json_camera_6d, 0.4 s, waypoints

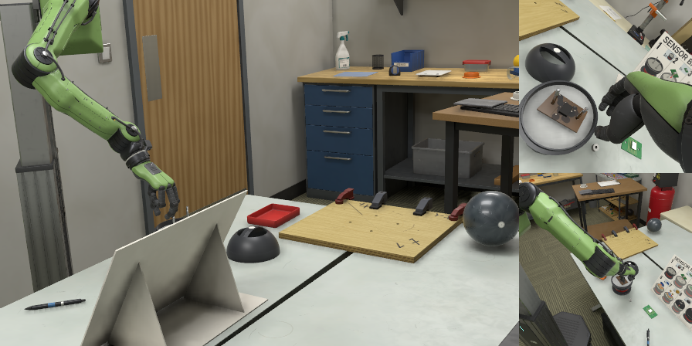R -254 103 1844, 4 97 26, 83 11 -55, 27, tips 15 26 124, 24 68 125, 6 68 126, -10 40 66. Base. Camera 1446, -5 -97 -25
{"arm": {"position": [-0.254, 0.103, 1.844], "rotation": [0.561, -0.234, 0.794, 0.827, 0.112, -0.551], "gripper": 0.027, "thumb": [0.015, 0.026, 0.124], "index": [0.024, 0.068, 0.125], "middle": [0.006, 0.068, 0.126], "ring": [-0.010, 0.040, 0.066]}, "base": [0.000, 0.000, 0.000]}

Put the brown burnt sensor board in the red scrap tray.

{"arm": {"position": [-0.219, 0.070, 1.885], "rotation": [0.564, -0.242, 0.789, 0.822, 0.076, -0.564], "gripper": 0.027, "thumb": [0.015, 0.026, 0.125], "index": [0.023, 0.068, 0.126], "middle": [0.006, 0.068, 0.126], "ring": [-0.010, 0.040, 0.066]}, "base": [0.000, 0.000, 0.000]}
